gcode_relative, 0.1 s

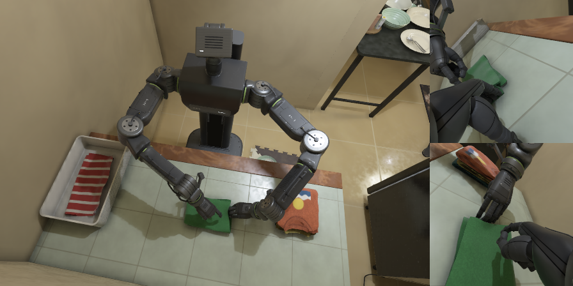R 561 81 915, 0 -2 -100, 45 89 -2, 0, tips 28 66 79, 24 92 101, 4 34 54, -9 31 50, -19 31 46. L 528 225 878, 0 8 -100, 4 100 8, 81, tips 13 8 104, 18 -87 105, 3 -87 105, -11 -87 102, -24 -86 87. Base. Camera 760 122 1909, -46 -7 -89, -18 98 2

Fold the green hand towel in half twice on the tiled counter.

T1 G91 G1 X-8.4 Y0.3 Z-0.1 A0.2 B-0.1 C-1.9 S0.0
T2 M100 (middle) 1.6 0.1 -0.3
